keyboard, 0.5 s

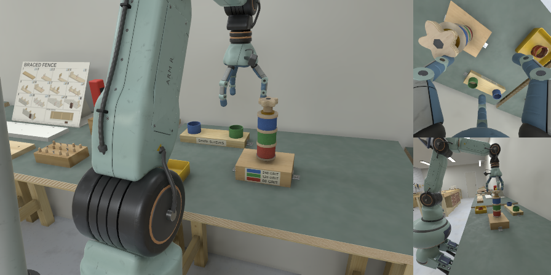R 88 221 803, -1 100 0, -96 -1 29, 117, tips 0 -64 147, 59 34 147, -58 34 147. Base. Camera 458, -2 40 92, 100 5 0

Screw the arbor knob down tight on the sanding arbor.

> d34 s32 q2 z4 thumb 0 -3 -1
